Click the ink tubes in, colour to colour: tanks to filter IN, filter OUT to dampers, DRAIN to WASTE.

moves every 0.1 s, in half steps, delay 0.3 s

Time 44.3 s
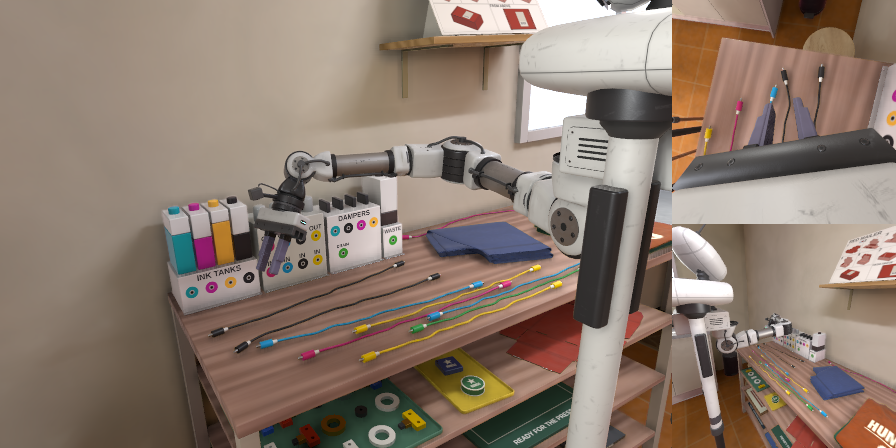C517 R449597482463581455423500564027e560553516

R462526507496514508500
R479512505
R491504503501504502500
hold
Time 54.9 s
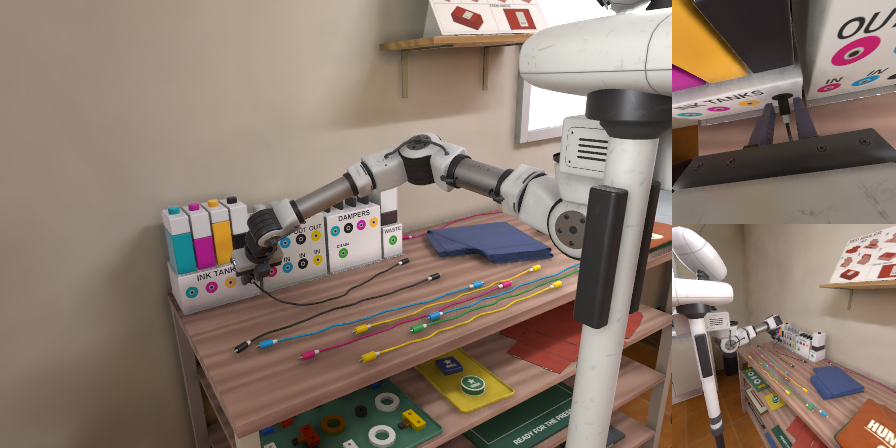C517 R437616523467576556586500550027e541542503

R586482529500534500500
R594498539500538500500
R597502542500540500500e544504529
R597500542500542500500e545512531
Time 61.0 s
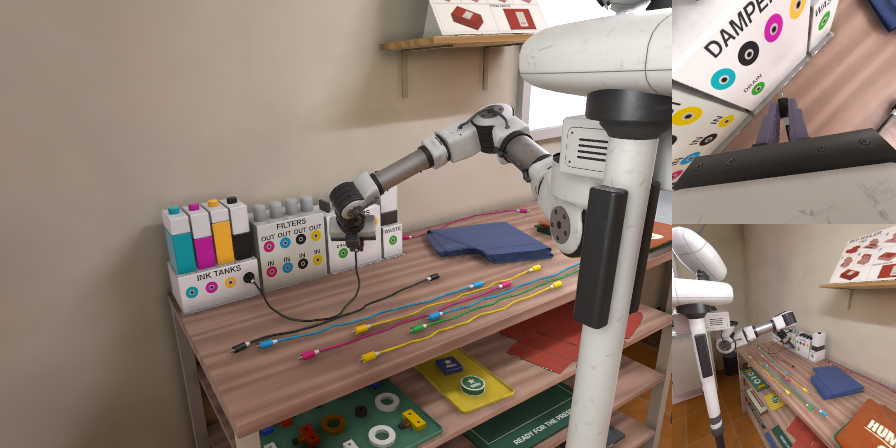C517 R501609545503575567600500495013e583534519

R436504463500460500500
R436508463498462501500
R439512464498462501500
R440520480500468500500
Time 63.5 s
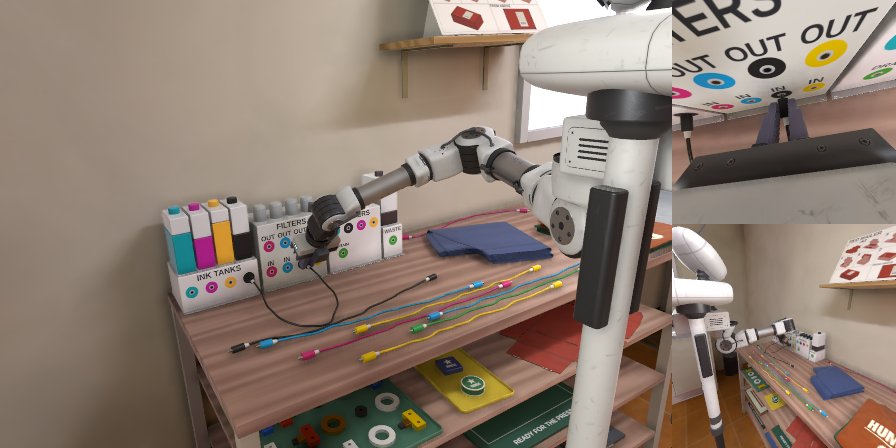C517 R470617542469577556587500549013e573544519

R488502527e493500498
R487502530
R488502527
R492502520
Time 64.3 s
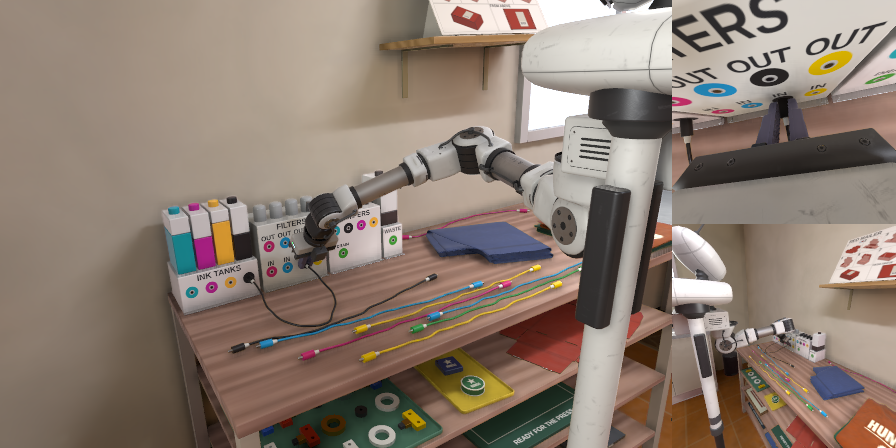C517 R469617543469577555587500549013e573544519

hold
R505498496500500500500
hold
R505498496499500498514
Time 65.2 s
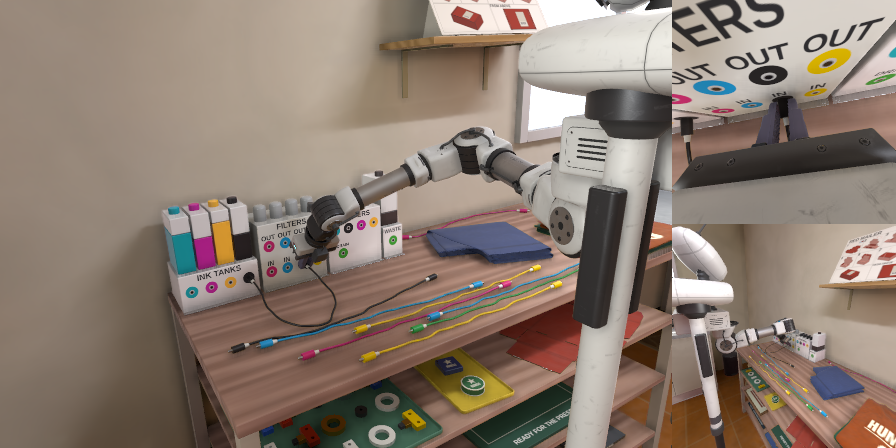C517 R469617543468576556587500550013e574544519

R499498498
R504482492
R514464485
R535456486500496500500
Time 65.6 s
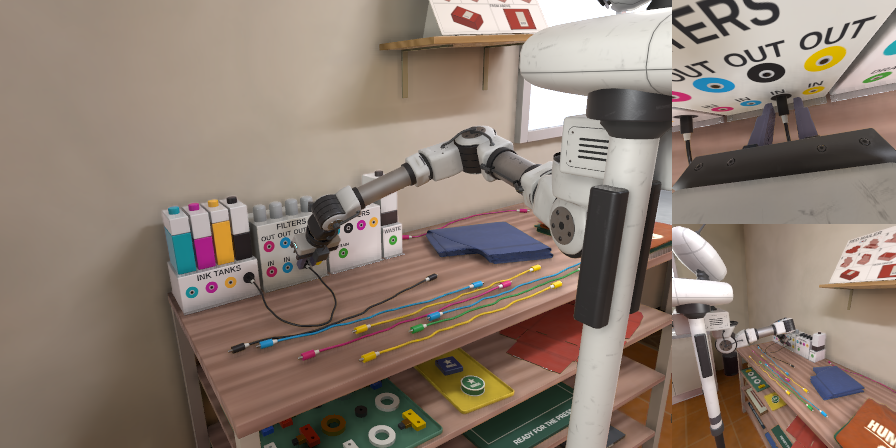C517 R470616543468576556587500549027e574543519

R557456495500490500503
R579474513500484500500e597464505
R593492529501480502500e615474502
R600502537500478500500
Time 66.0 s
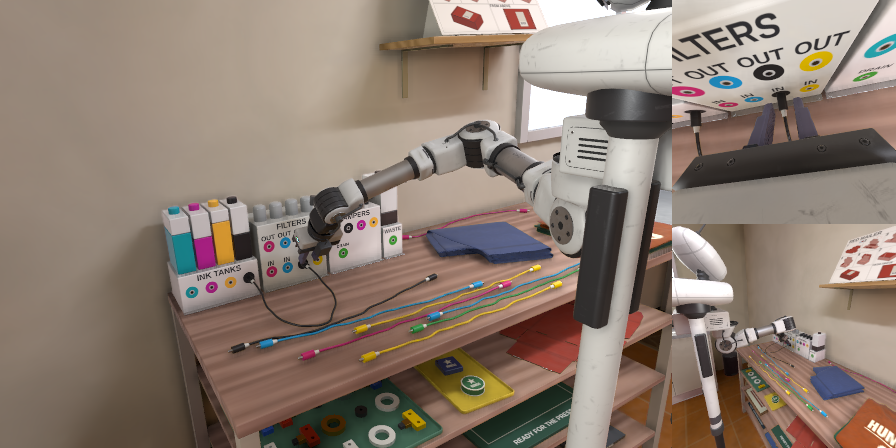C517 R475610540467576556586500551027e582537520

R600502539500478500500
R600502537500478500500e626508486
R600502537500478500500e626522479
R600502537500478500500e619512469
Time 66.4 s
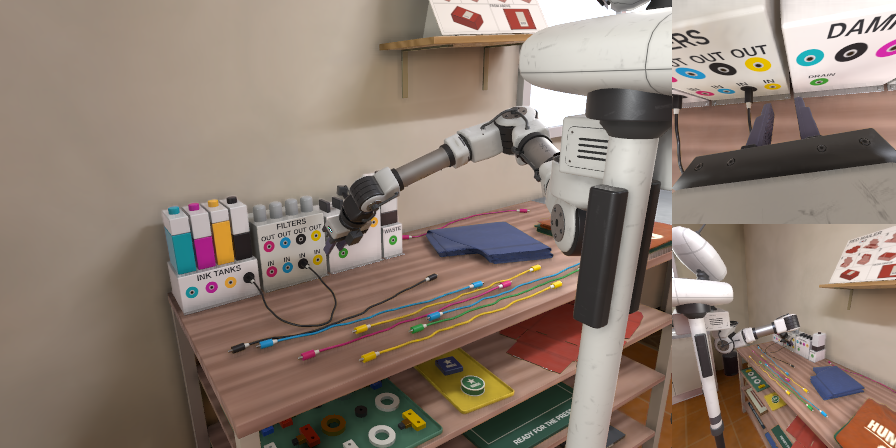C517 R493608546459576551578500563030e606533519

R600500537500478500500e605496461
R600500537500478500500e592480455
R600500537498478501500e590498454
R600502537498478501500e590520454
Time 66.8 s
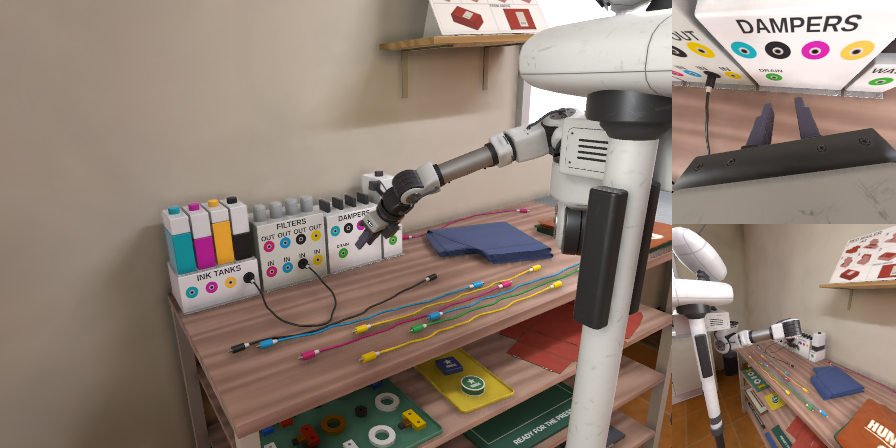C517 R514608553452576544567500574030e630535513

R600504537501476502500e584530454
R600508537501476502500e578544456
R600512537500476500500e569564461
R592516546500476500500e555580470
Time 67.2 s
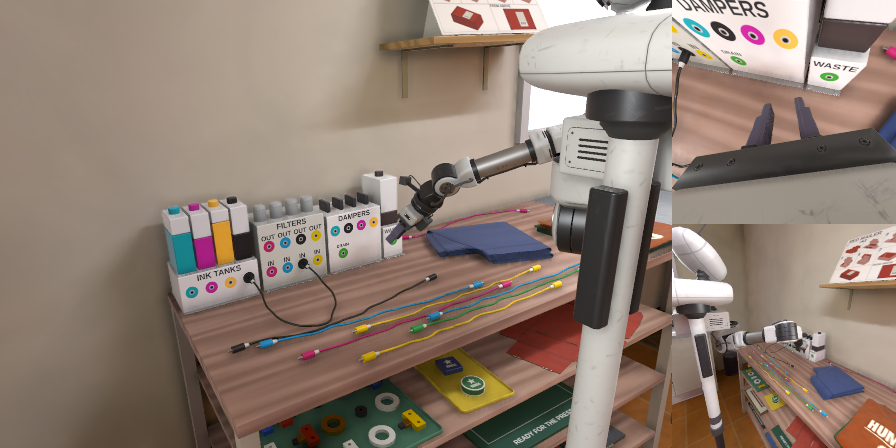C517 R534608561445575536555501583030e647537504

R578518560500478500500e530586488
R548518578500480500500
R520516595500482500500
R500514604502484499500
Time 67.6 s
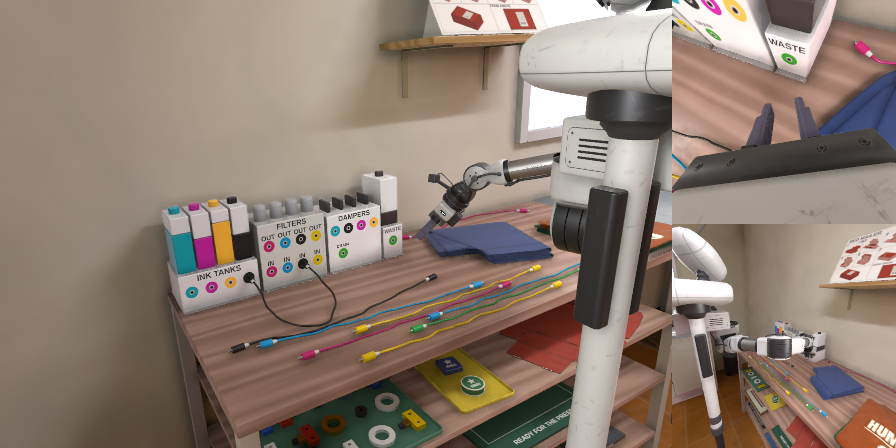C517 R554610570439575527541501591030e659552498

R492512606502488499500
R491510607502488499500
R491510603502488499500
R492508585502492499500
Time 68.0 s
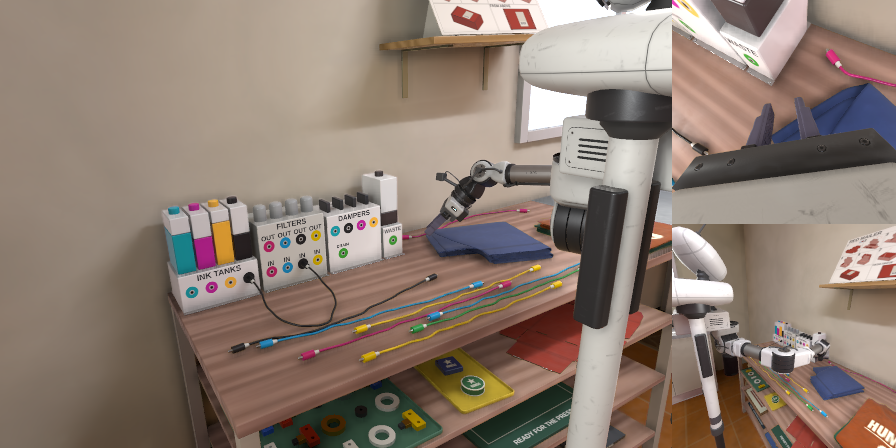C517 R558613590436574520530501595030e648564507

R492506562501494497500
R496500537501496497500
R496500520
R499500511
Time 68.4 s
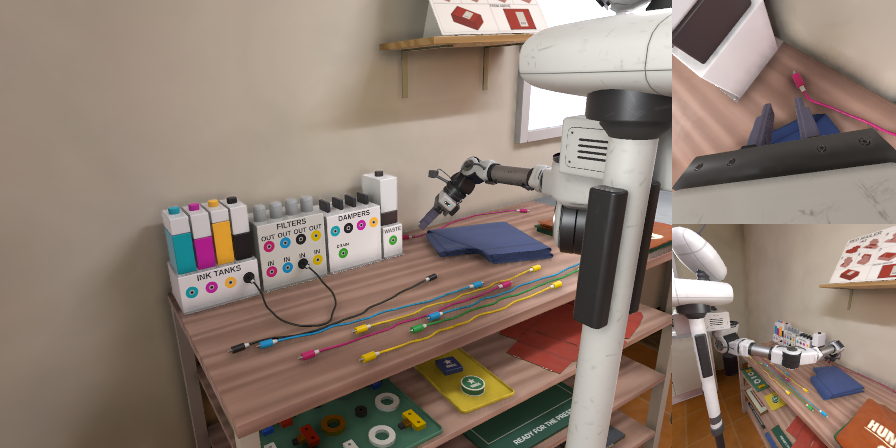C517 R557615609434574515523501597030e629568517

hold
hold
R501500502500500500500
hold
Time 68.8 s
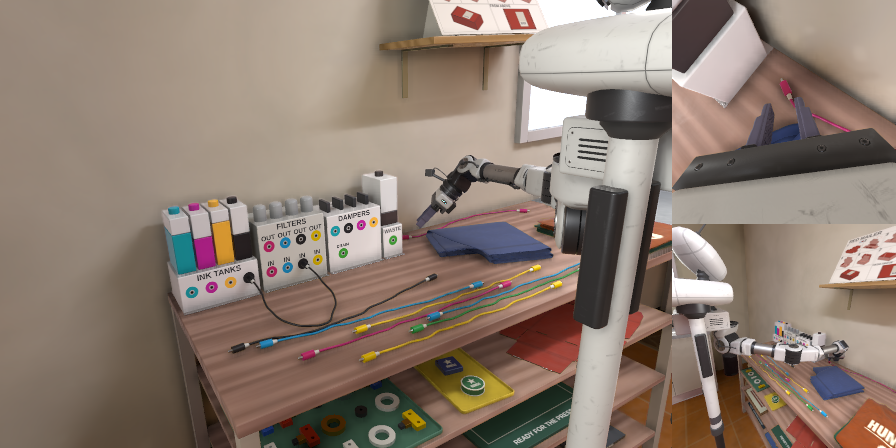C517 R556615613435574514522500598030e624568519

hold
hold
R484510503500502500500
R469522509500504500500
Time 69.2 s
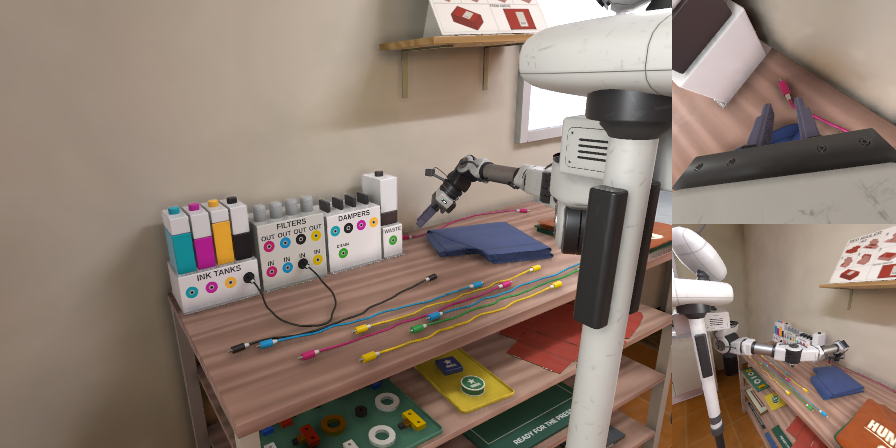C517 R556615613435574514522500598030e624568519

R456536513500506500500
R455540516500506500500
R462540511500506500500
R475536507
R489528504
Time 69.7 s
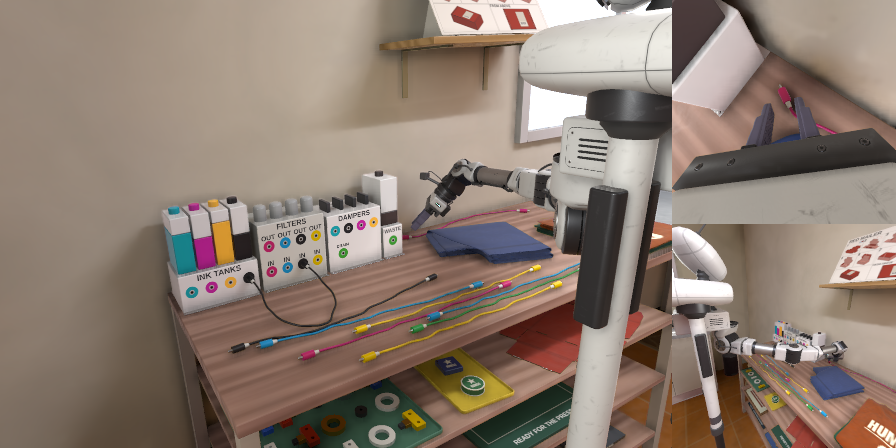C517 R550620615435574516525500597030e617571521

R496516501
R498506501
R500502500
R500502500500500500470
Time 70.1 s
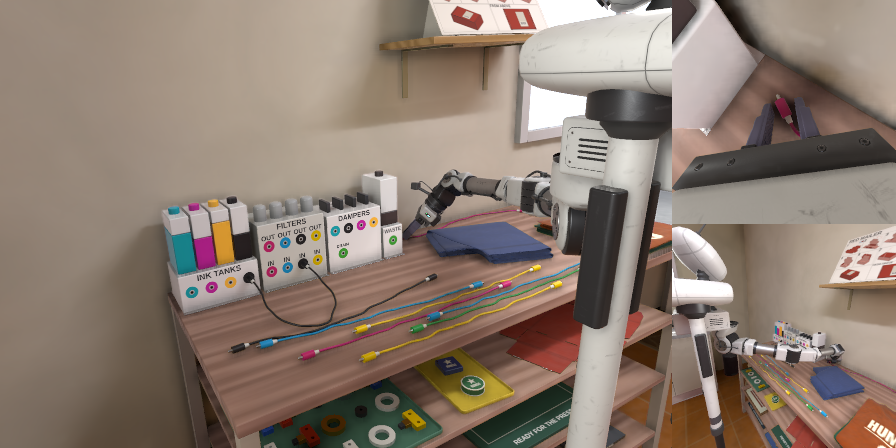C517 R545626616435574517527501596030e613574521

hold
hold
hold
hold
hold
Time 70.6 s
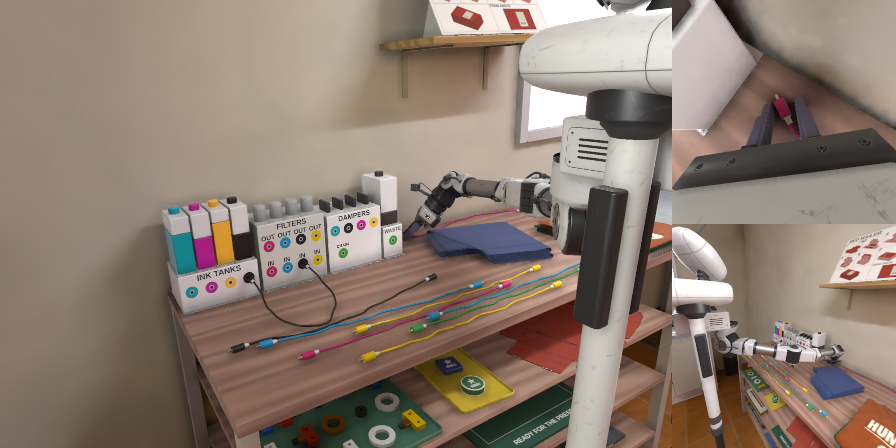C517 R545627616435574518527500596022e613574521

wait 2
R504482499
R507458495
R511430494
R514416491
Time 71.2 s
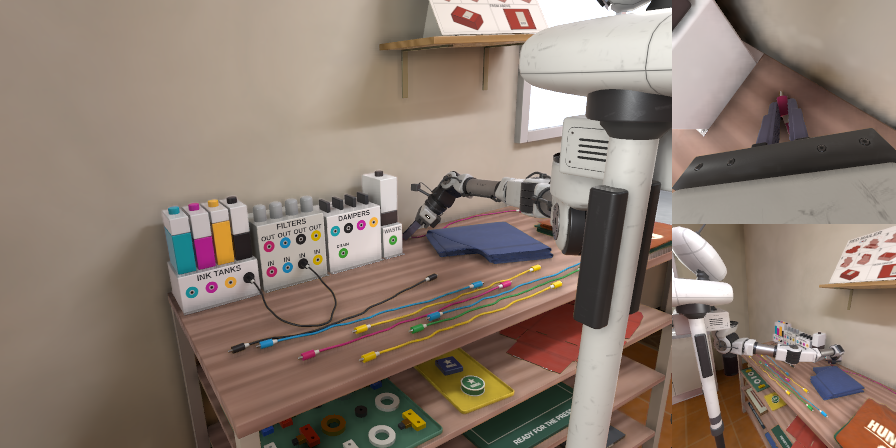C517 R545626616435574517527501596013e613573521

R518410485
R523410475500500500500
R531418455500502500500
R539428436500504500500
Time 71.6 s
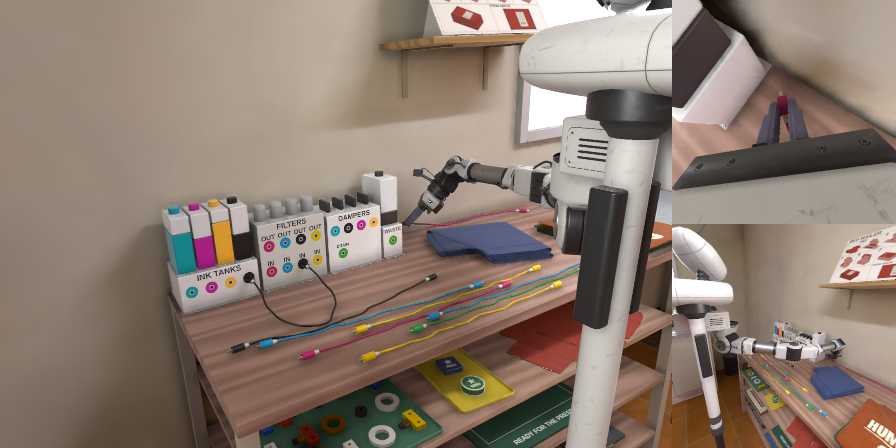C517 R548610614435574518527500596013e620565520

R546442418500506500500
R548450407501506502500e609458437
R549456403499506503500
R549458403498506501500
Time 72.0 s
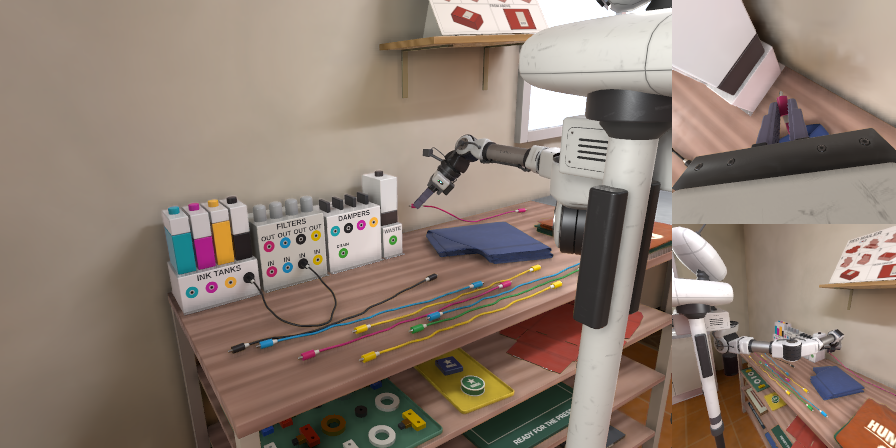C517 R555595602436575520530499596013e639556513

R549458405498506501500
R549458403500506500500
R544456402500508500500
R537458398500508500500
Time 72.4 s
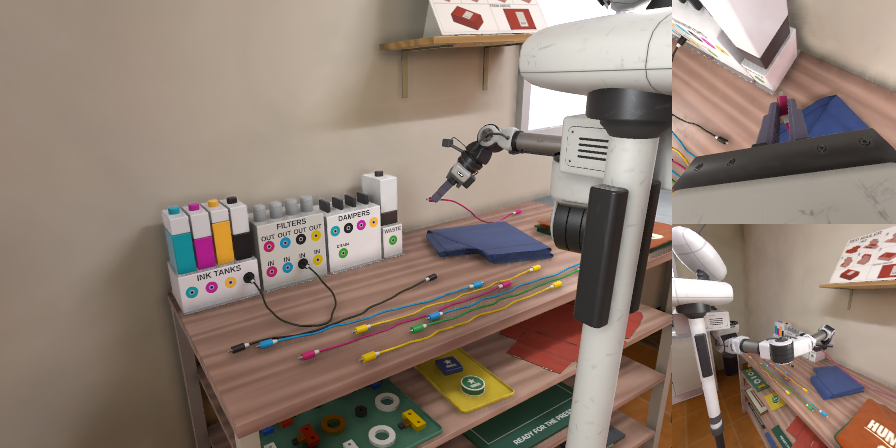C517 R565587582437574523534500594013e658548498

R517466397498510501500
R495474394498512501500
R463486401500512500500e512436443
R438502412500512500500e496444472
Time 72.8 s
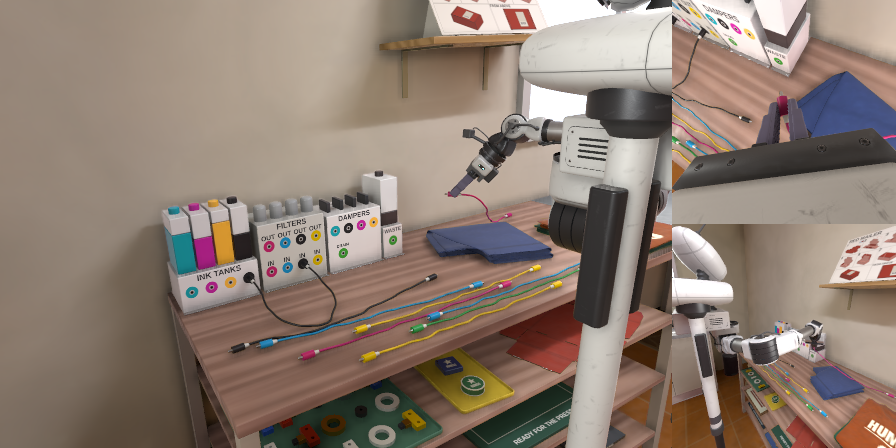C517 R573579562439574527540500592013e671540480

R416514430501512502500e483474512
R404520442499512503500e476506546
R400524450498512501500e462510568
R399526453500514500500e450514581
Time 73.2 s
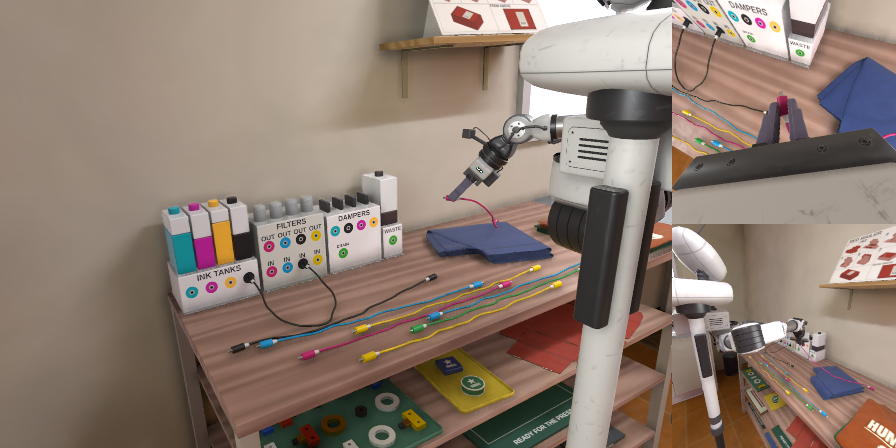C517 R562579543442574533548499588013e671530474

R398526455501514502500e436502584
R398526455501514502500e420498587
R398526455500512500500e410516595
R397528453500512500500e397526595
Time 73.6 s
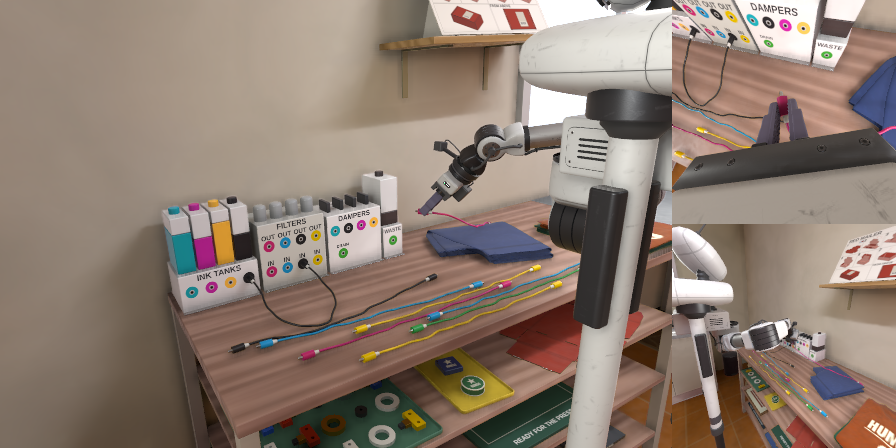C517 R541584533445574537556500583013e661532489

R398528455501514502500e384516587
R398526455501514502500e371502574
R398526457500514500500
R397526460500512500500
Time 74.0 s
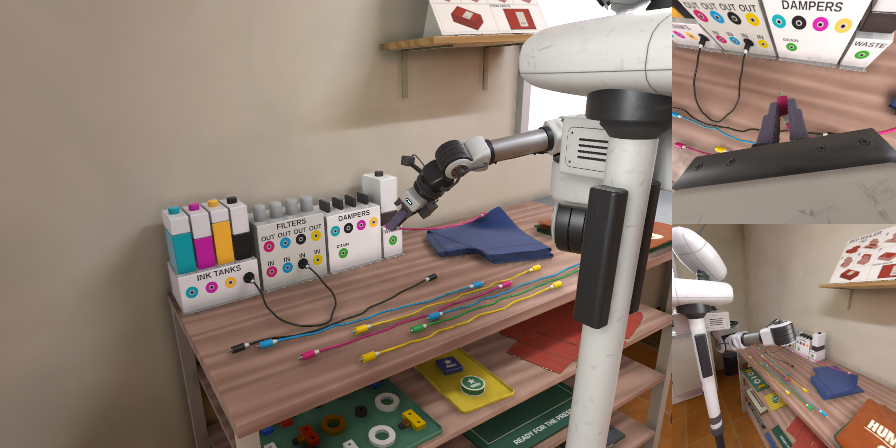C517 R521590524448574542563500578013e640535508

R395526460500512500500
R394526463498512501500
R395526465500514500500e352510513
R394524469500514500500
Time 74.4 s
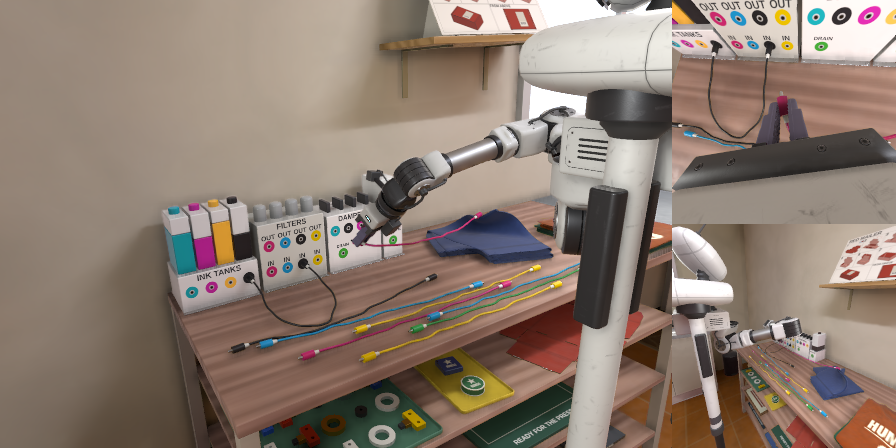C517 R499595516452574547569500572013e611536519

R392522470500512500500
R391522472500512500500
R392524476501512502500
R393522478501514502500
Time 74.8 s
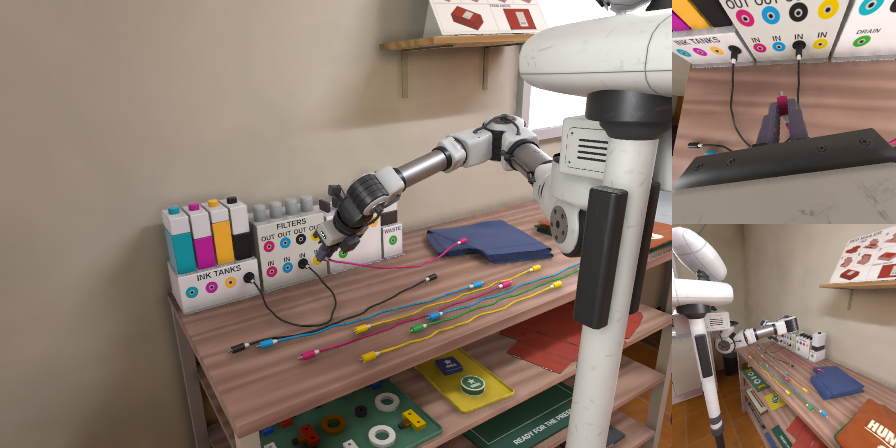C517 R478600509457575551576500565013e582539520

R395522477500514500500
R393520478500512500500
R393522478500512500500
R393522480501512502500
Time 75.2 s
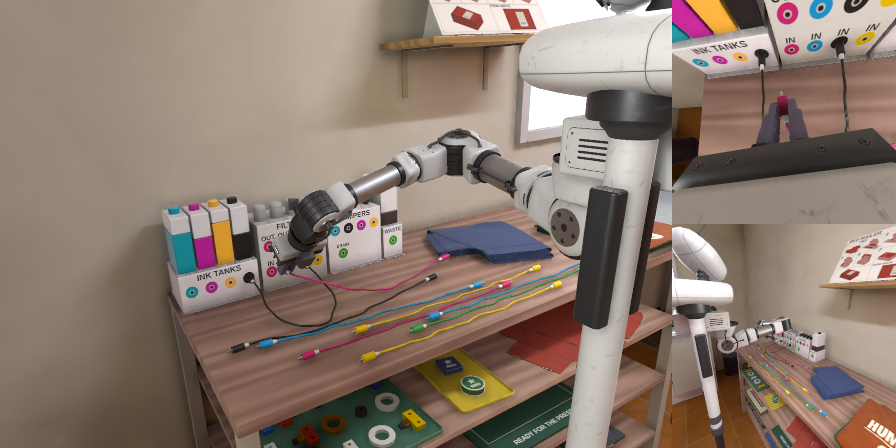C517 R456605504462574555582500557013e557545513

R394522482501512502500
R401524490502512499500
R421528510
R443530530501504502500
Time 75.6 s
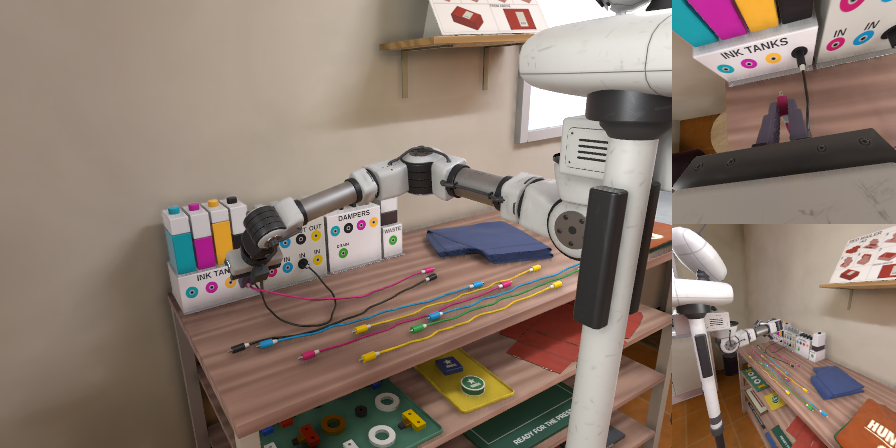C517 R434609500467574558587500550013e536552500

R463526545
R475522543
R484512533500498500500
R492504520
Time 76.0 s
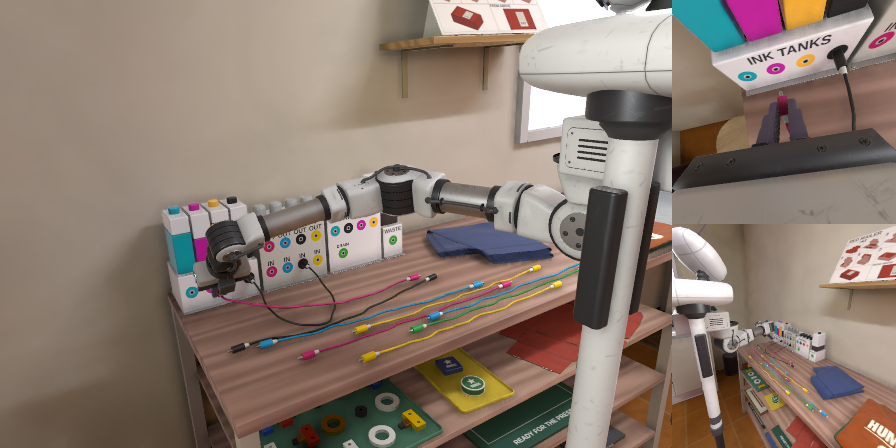C517 R421615503469574560589500546013e525558489

R497500510
R498500505
hold
hold
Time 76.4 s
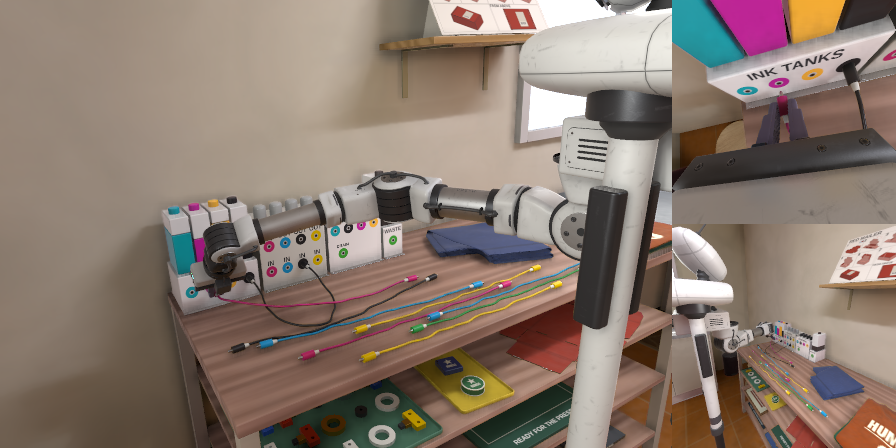C517 R418617508469574559589500546013e525560488

hold
R498500505
R495498510
R493498511
R493500511
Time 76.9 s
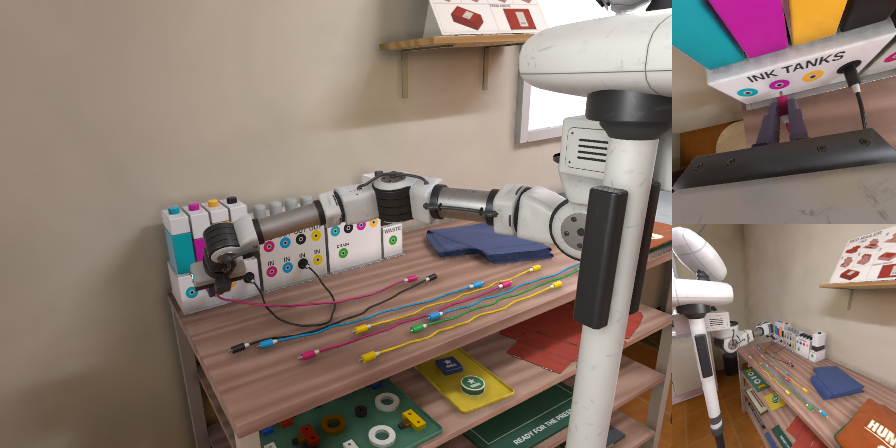C517 R418617509469574559589500546013e524560488

R495500510
R495500510
R493500515500500500500
R490502520
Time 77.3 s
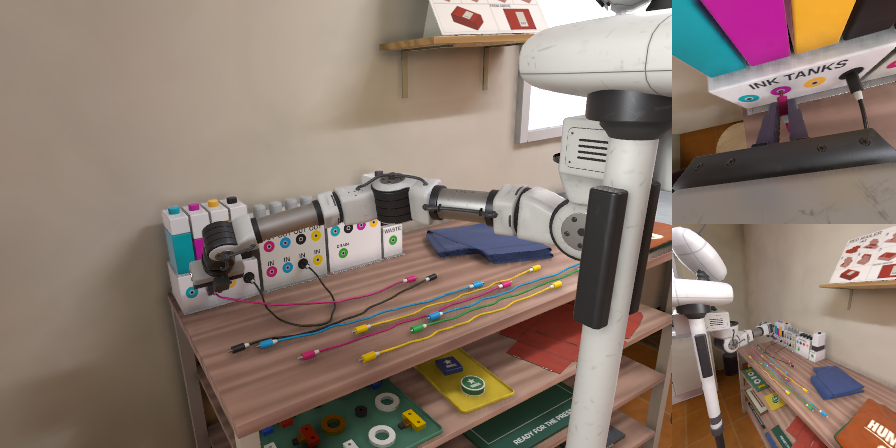C517 R417617511469574559589500546013e524560487

R487502524
R486504528
R486504528
R485504529
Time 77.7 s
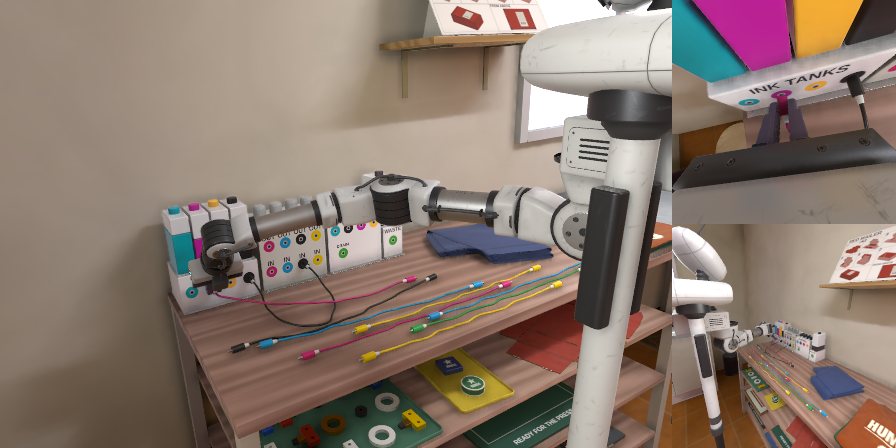C517 R416616512470575559589500546013e523561486

hold
hold
R490504520
R495502510
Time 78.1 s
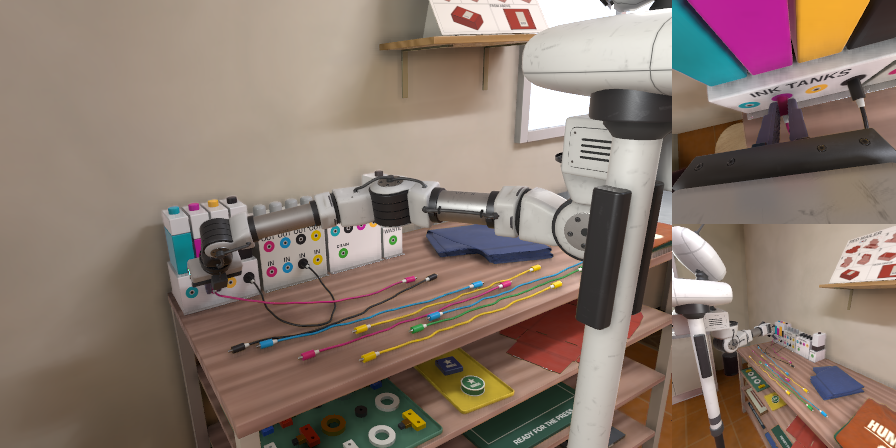C517 R416616513471576558589499546013e522561484

R499502504
R501500497
R503500497
R503500497500500500500
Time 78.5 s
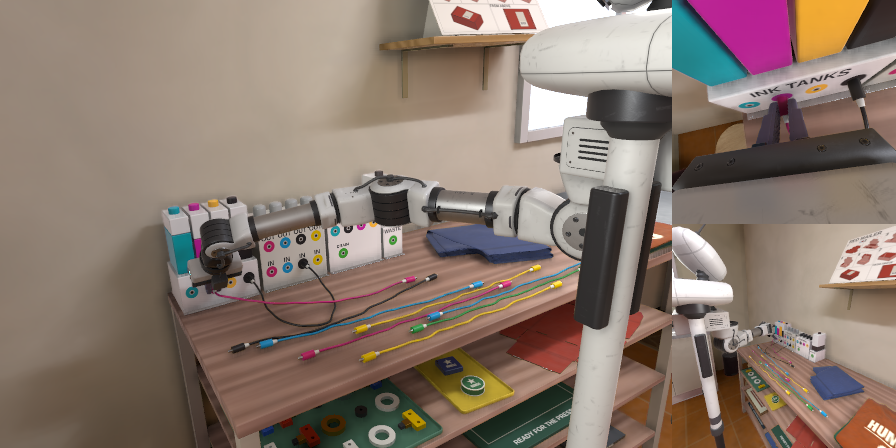C517 R416617513470575559589500546013e523561486

hold
hold
R503500497499500498514
hold
hold
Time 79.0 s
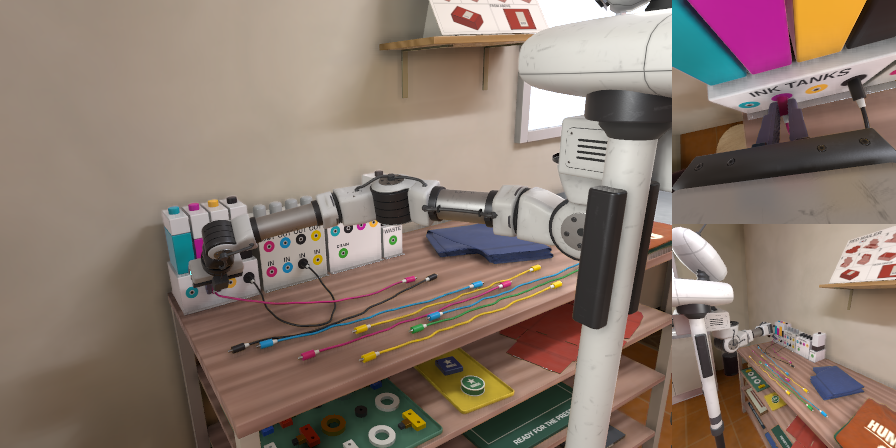C517 R416617513468574559588500547013e523561487

hold
hold
hold
R502490495
R506472485
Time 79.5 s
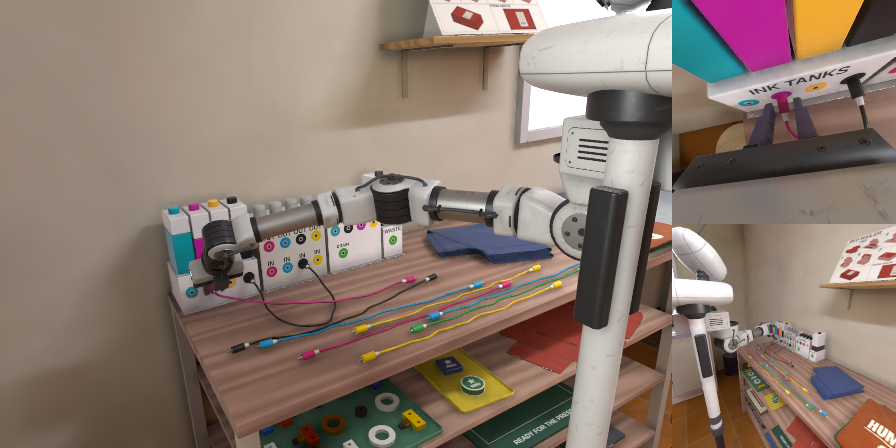C517 R416617512469575559588500547027e523561487

R523458481500506500500
R550454485500516500500
R573466496500526500500
R586482510500534500500e533474535
R592496521500540500500e533482533
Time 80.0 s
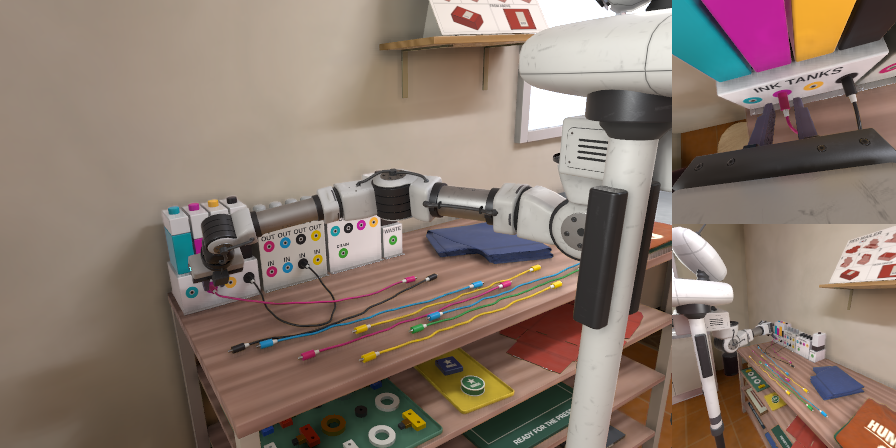C517 R419611509471575560590500544027e526556490

R595502524500542500500e532486531
R597504523500542500500e532494531
R596502522500542500500
R596500522500542500500
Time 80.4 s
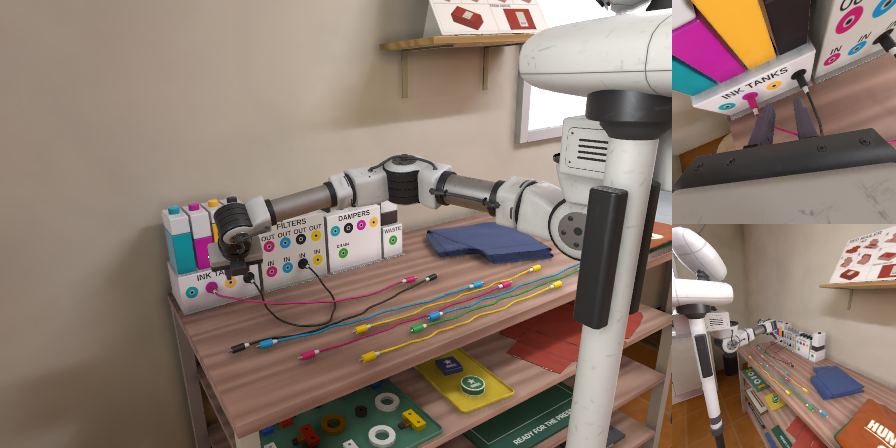C517 R436607511485574565598500522027e533552497

R596500522499540498500
R595500522499540498500e533474522
R594500520499542498500e531452515
R596500520502542499500e532446512
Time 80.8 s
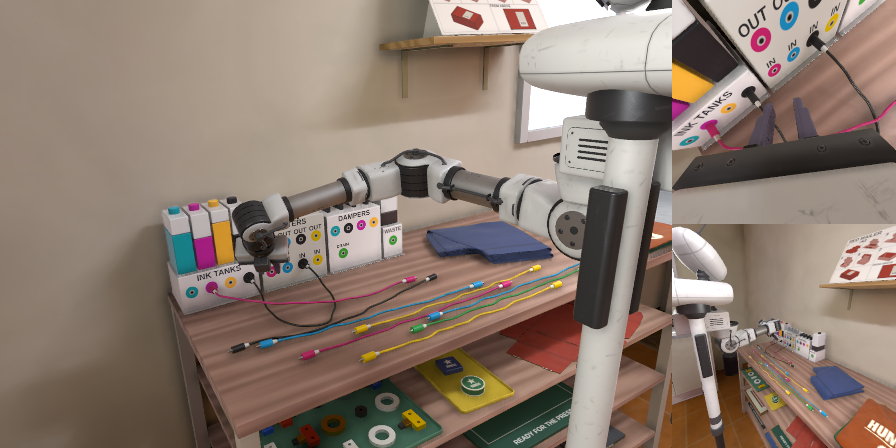C517 R456607516503574567600501494027e540551504

R597500517500542500500e537454515
R596502520500542500500e539458514
R593500518499540498500e538460512
R595502518499540498500e541472515
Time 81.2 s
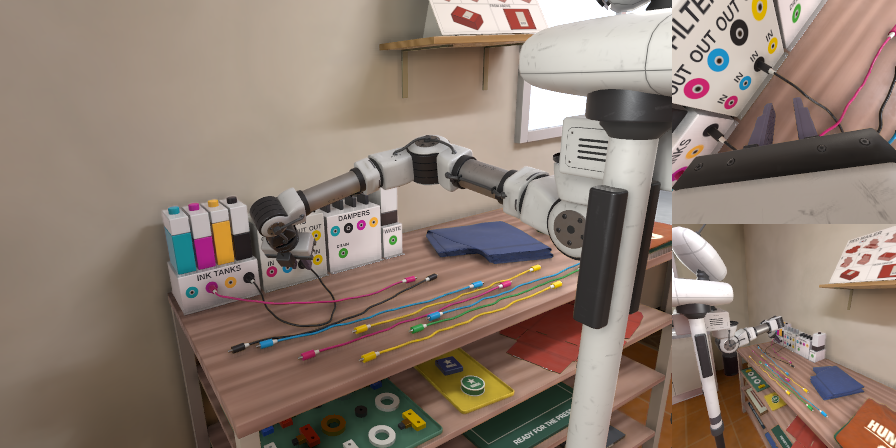C517 R475608520522574563594501467027e548542507

R594504516500540500500
R594508516500542500500
R592512515499540498500
R590516515499540498500e551490518
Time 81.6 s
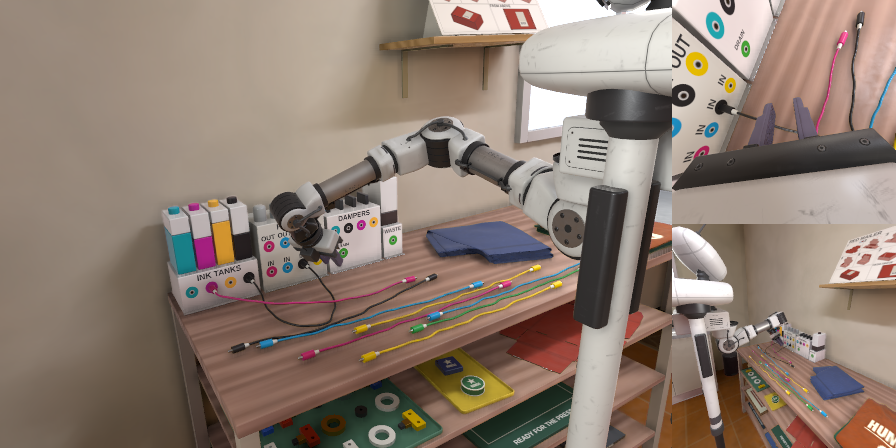C517 R494608524539574554581500441027e556536511

R590520515500540500500e546480511
R584520515500538500500e546484511
R572520511500532500500
R551516508498522501500
